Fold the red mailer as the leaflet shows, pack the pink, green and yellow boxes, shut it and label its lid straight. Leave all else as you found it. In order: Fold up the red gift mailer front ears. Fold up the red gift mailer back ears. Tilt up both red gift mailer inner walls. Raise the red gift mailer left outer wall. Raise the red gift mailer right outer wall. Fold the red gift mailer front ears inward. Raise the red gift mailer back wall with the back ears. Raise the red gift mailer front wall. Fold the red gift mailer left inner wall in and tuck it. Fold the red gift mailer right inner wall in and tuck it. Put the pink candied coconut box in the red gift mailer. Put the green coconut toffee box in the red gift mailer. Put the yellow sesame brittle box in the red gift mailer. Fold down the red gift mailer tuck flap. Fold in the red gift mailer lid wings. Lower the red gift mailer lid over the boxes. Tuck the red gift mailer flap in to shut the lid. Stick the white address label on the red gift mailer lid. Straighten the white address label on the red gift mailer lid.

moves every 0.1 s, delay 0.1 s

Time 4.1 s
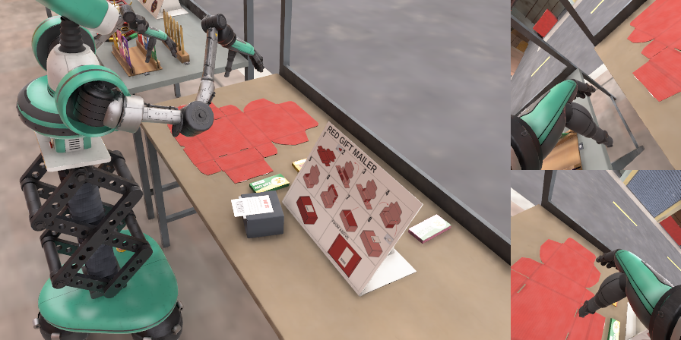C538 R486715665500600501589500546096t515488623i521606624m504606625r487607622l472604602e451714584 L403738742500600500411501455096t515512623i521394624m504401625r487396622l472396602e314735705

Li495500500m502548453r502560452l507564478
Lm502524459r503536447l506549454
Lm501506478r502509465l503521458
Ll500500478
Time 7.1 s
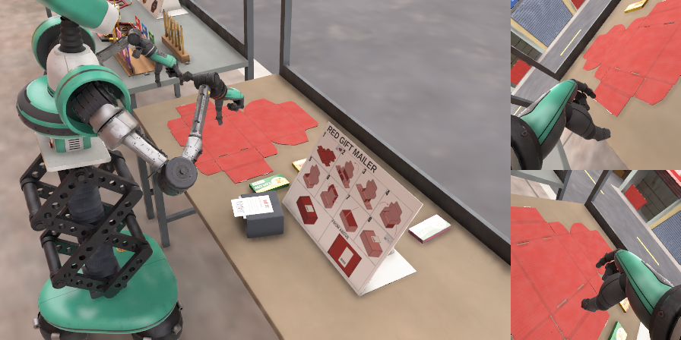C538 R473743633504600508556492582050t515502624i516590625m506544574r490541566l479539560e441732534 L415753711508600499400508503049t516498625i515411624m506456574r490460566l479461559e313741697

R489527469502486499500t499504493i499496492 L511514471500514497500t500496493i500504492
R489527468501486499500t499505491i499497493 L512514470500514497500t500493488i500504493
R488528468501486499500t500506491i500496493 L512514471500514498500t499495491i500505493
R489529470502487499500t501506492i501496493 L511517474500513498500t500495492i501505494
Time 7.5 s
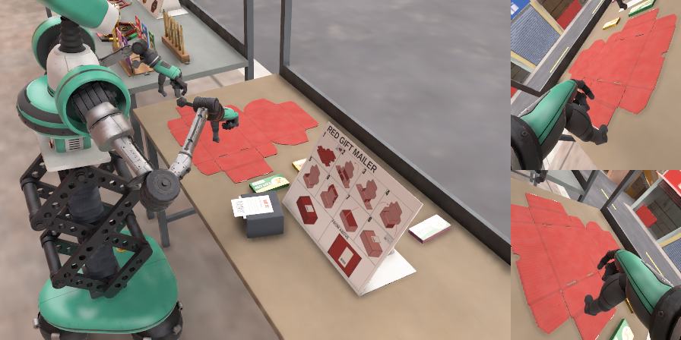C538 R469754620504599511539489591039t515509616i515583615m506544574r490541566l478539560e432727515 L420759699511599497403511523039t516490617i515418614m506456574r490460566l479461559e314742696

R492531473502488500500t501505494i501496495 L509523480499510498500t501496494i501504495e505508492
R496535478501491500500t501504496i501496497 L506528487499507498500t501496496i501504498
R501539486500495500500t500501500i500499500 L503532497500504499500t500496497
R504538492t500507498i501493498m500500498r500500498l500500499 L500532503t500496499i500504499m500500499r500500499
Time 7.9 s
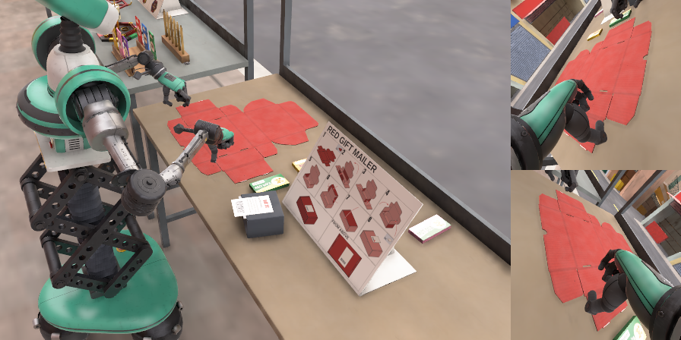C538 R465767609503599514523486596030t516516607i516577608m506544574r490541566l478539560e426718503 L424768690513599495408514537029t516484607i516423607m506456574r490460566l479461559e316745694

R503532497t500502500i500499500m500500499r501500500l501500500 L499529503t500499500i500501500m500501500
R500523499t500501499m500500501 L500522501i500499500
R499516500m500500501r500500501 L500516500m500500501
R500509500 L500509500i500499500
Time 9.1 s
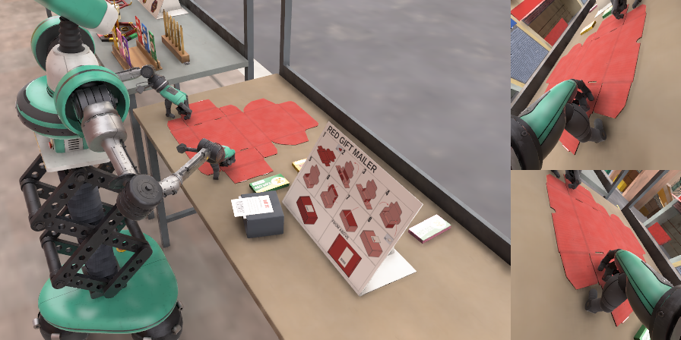C538 R466782608504599513522487597026t516518606i516575607m506544574r490541566l479539560e423724505 L424781691512599496408513538026t515481606i516425607m506456575r490460566l479461559e315746691

R496500508502501501500 L504500493498500499500t502501501
R497497505503501501500 L502497495497500498500
R498494504505500502500t503501500 L502494497495500497500t504500500
R498490503507500503500t504502499 L502490497493500496500t505498499
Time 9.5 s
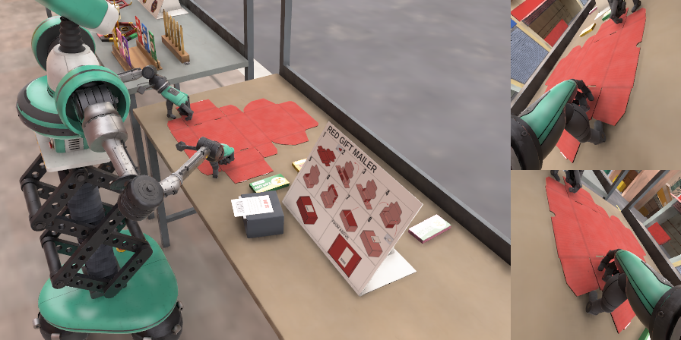C538 R465781610503599514522486596029t514516608i516575607m506544574r490541566l479539560e423725505 L426780688513599494409514538028t514484608i516425607m506456575r490460566l479461559e316747691

R497486503509501505500t505503498 L502486496491500495500
R496483505511501506500t505504498 L502483494490500495500t506496498
R495482508510500506500t507504498 L503482492490499495500
R493483510508500505500t507505498 L505483489492499496500t507495498
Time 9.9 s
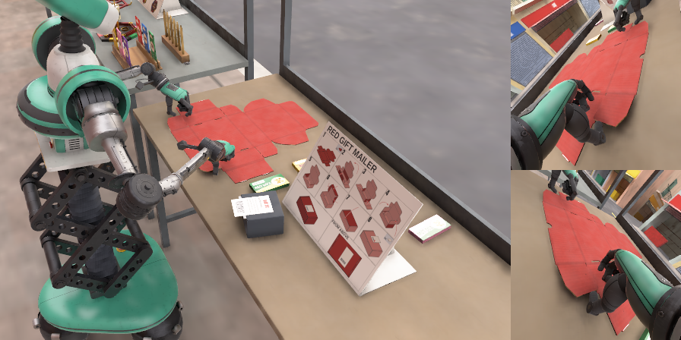C538 R465776611498597525523476594029t513515608i516575607m506544574r490541566l479539560e423722503 L426775688519597484410523537029t513485608i516425607m506456575r490460566l479461559e315747691

R492485513t508505498 L506486486494500498500t507495498
R491489517t508505498 L508489483t507495498
R489493520 L510493480e508507493
R488499522t507502499 L512498478499499500500t507498499
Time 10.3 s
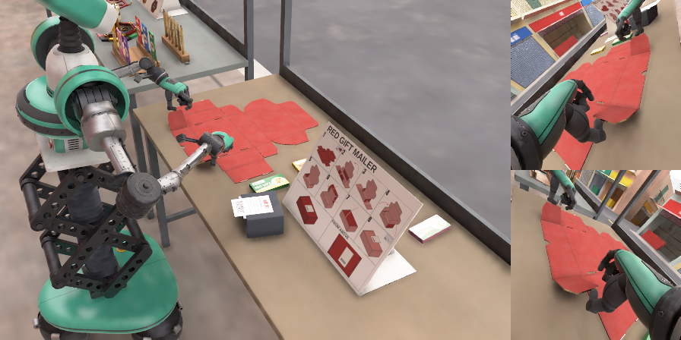C538 R463768614495595531523471593025t515519606i516575607m506544574r490541566l479539560e424721503 L427767684522595477411529535025t515480605i516425607m506456575r490460566l479461559e317747691

R488503523501501501500t505499501 L513501477t506501501
R488506524t504496502 L514505476t504504502
R487508525t501493504 L514507475t501507504
R488504527t499493503 L514505475t499508503
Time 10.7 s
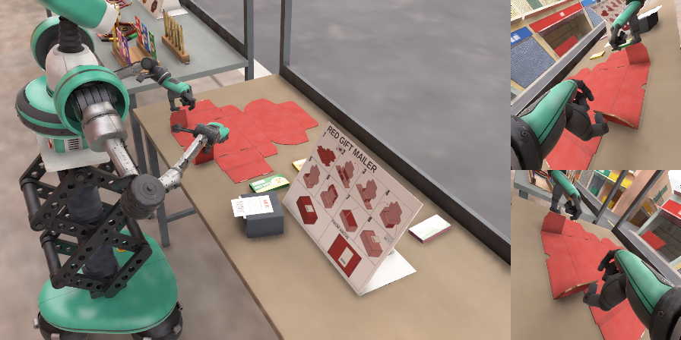C538 R459765622494595531524471593020t522524604i516575607m506544574r490541566l479539560e425726508 L432765676521595477411529535019t523475603i516425607m506456575r490460566l479461559e321750689

R487500524t498496502 L512501475t498504502
R487506522t497497501 L510505476t497503501
R489511520t497498501 L510511479t496501501
R491515518t496499500 L509515483t496500500
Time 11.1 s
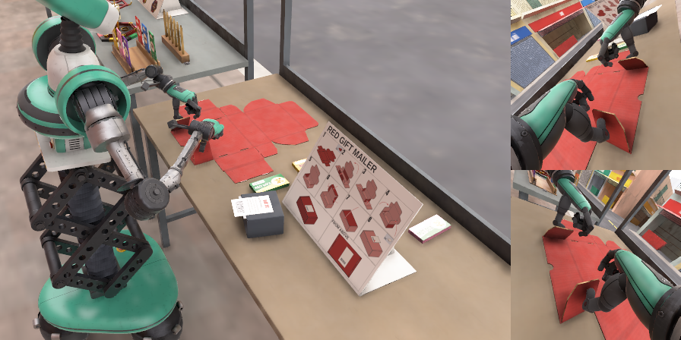C538 R454768632494595532524471592028t520517607i516575607m506544574r490541566l479539560e424735515 L437767666522595477411529535028t520483607i516425607m506456575r490460566l479461559e326752685

R493517514t497500500 L508517486t496500500
R494518511t497501500 L506518489t497499500
R496515507t498502500 L504515492t498499500
R498508504
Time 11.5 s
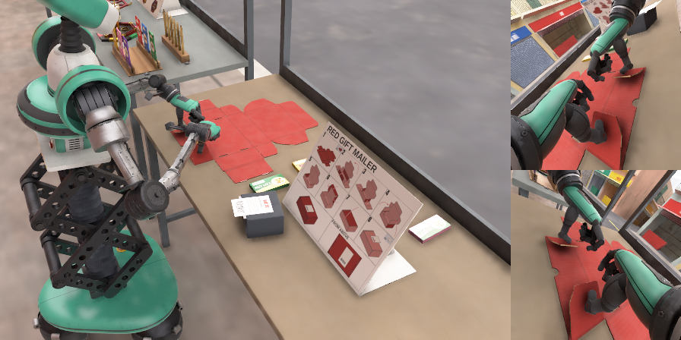C538 R451774639494595532524471592029t516516607i516575607m506544574r490541566l479539560e422740521 L440774660522595477411529535028t515483607i516425607m506456575r490460566l479461559e327754682

Rt500502499 L500502499
R500501500 Lt501499499
hold
hold
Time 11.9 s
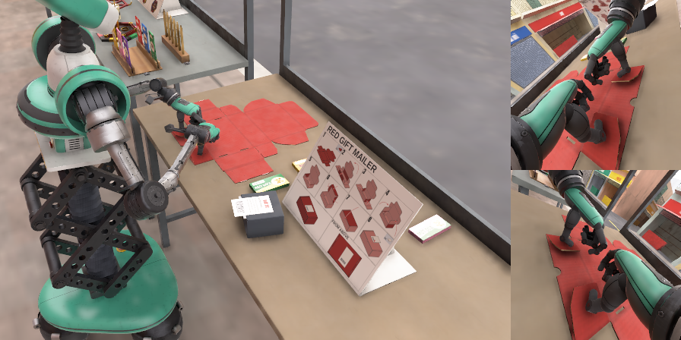C538 R450776640494595532524470592026t515518606i516575607m506544574r490541566l479539560e422741522 L441776659522595477411529534027t515482607i516425607m506456575r490460566l479461559e327755681

Rt501500500 Lt502500500
Lt502500500
R501494497 L498494503
R504485492t501500500 L496485508
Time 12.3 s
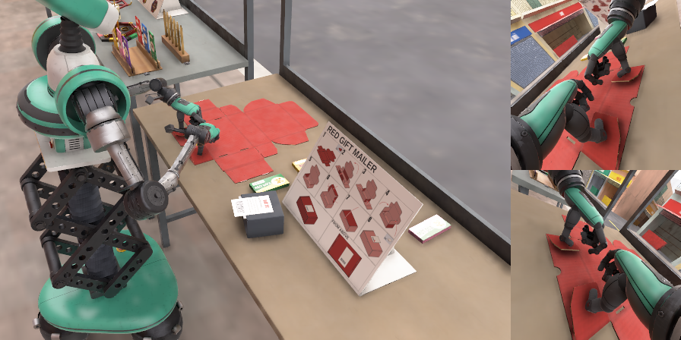C538 R450776640494595532524470592026t516519606i516575607m506544574r490541566l479539560e422741522 L441776659522595477411529534026t517482606i516425607m506456575r490460566l479461559e327755681

R508475485 L493476515e498497508
R511469479 L489470521
R514467472 L485467528t499500500
R518467465 L482466535
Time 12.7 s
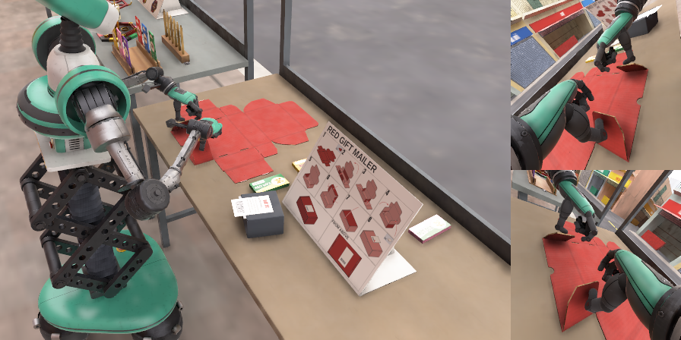C538 R454766633494595532524470592026t516519606i516575607m506544574r490541566l479539560e424736517 L437765666522595477411529534026t517482606i516425607m506456575r490460566l479461559e326753684

R530477474498500500500 L496477540501500501500
R547492493496500499500 L521493543504500502500
R560503508495500498500 L541505545505500503500
R564507513494500497500 L548508545506500504500e551492518
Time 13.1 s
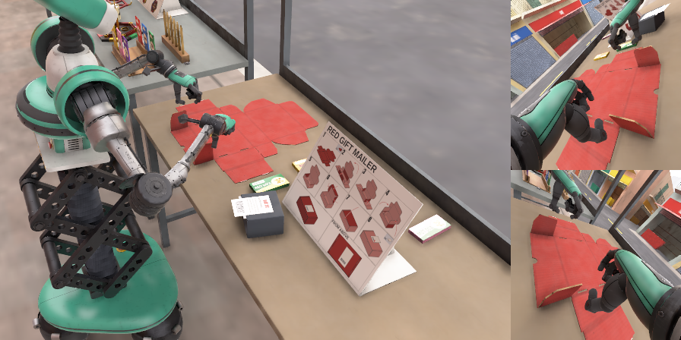C538 R468759625496596529524473593026t516519606i516575607m506544574r490541566l479539560e429727511 L439758682521596480410527535026t516481606i516425607m506456575r490460566l479461559e329749693

R563506513493500496500 L547507544506500504500e552490514
R561505512494500496500 L545505543507500503500
R561506511494501496500 L544507543507500502500
R561508511494501496500 L545509543507500502500
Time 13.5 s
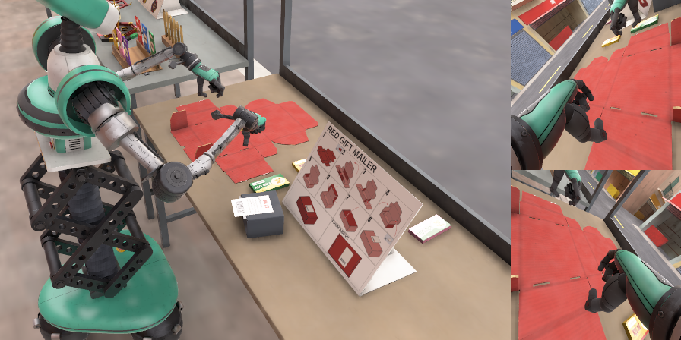C538 R494762630499598520522480595026t516519606i516575607m506544574r490541566l479539560e440730528 L458761700515598488409519538026t516481606i516425607m506456575r490460566l479461559e350744700

R553520508495500497500 L538521538506499502500
R539538503497500497500 L525538530504499501500
R521545499498501498500 L511544518
R508536498 L503535507502500500500
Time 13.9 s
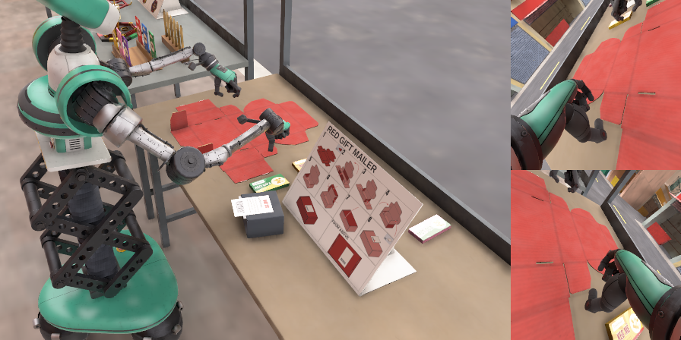C538 R514773632502599514522486597026t516519606i516575607m506544574r490541566l479539560e447729545 L472772715512599493409514538026t516481606i516425607m506456575r490460566l479461559e366737701

R501523499 L500523500
R499516499 L499516499
R500510499 L500509500
L500504500t501500500
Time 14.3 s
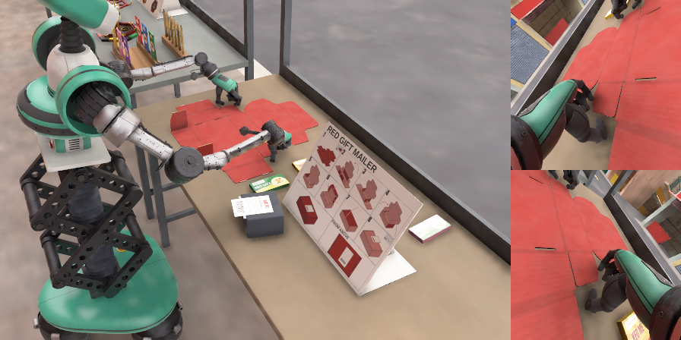C538 R515782632503599514522486596026t516519606i516575607m506544574r490541566l479539560e446732548 L472781716513599495409514539026t517481606i516425607m506456575r490460566l479461559e368738699

hold
Rt500499501 Lt501501501
hold
R499502503 L502503497
R497502508t500499501 L505501494t500501501
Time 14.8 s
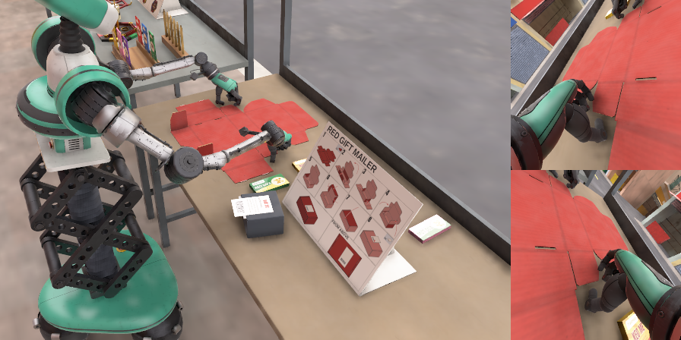C538 R515782632503599514523486596026t516519606i516575607m506544574r490541566l479539560e446732549 L472781716512599495409513538026t517481606i516425607m506456575r490460566l479461559e368738699

R495502512t500499501 L506501491t500501501
R495503511500499500500 L505501491
R496500507501499500500 L503499493499500499500
R497497505503500501500 L502496495497500498500
